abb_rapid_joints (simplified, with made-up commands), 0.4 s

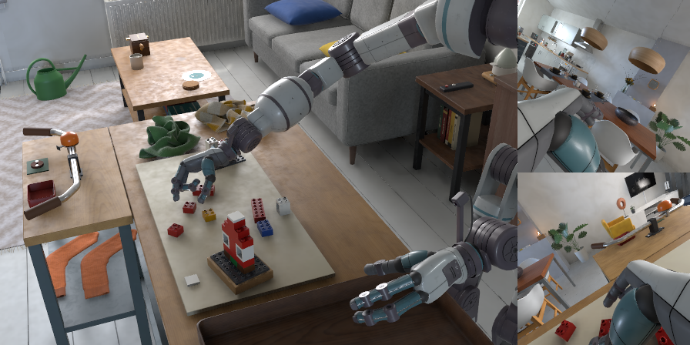R joints -1 60 -3 87 32 -11 101, 644 -648 57, 68 48 -55, 56 -83 -4, 35, tips 21 20 153, 21 96 155, 8 54 93. L joints 28 25 -17 114 12 -41 83, 762 120 287, 57 -72 -39, -82 -53 -22, 119, tips 21 14 152, 30 -130 154, 6 -130 154. Torso joints 545. Base. Camera 1413 650 1030, -53 -67 -52, -77 64 -4
T_ROB_R: MoveAbsJ [-0.9,60.1,-3.4,86.7,32.2,-11.2,100.9], v10, fine, tool0;
T_ROB_R: g_MoveTo 34.8;
T_ROB_R: Set_thumb [21.3,19.8,153.0];
T_ROB_R: Set_index [21.2,96.0,154.7];
T_ROB_R: Set_middle [8.4,54.1,92.8];
T_ROB_L: MoveAbsJ [28.0,24.6,-17.4,113.6,11.9,-41.0,83.3], v10, fine, tool0;
T_ROB_L: g_MoveTo 119.0;
T_ROB_L: Set_thumb [21.4,13.5,151.9];
T_ROB_L: Set_index [29.9,-129.6,153.6];
T_ROB_L: Set_middle [5.8,-130.1,154.5];
Set_torso [545.5];
Set_base [0.0,0.0,0.0];

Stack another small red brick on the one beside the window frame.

T_ROB_R: MoveAbsJ [-0.1,59.5,-4.3,85.6,32.1,-10.5,100.4], v20, fine, tool0;
T_ROB_R: g_MoveTo 30.6;
T_ROB_R: Set_thumb [21.3,24.3,153.0];
T_ROB_R: Set_index [21.7,92.5,154.7];
T_ROB_R: Set_middle [8.3,54.2,93.0];
T_ROB_L: MoveAbsJ [28.0,24.6,-17.4,113.6,11.9,-40.9,83.3], v10, fine, tool0;
T_ROB_L: Set_thumb [21.3,13.5,151.9];
Set_base [0.1,0.0,0.0];
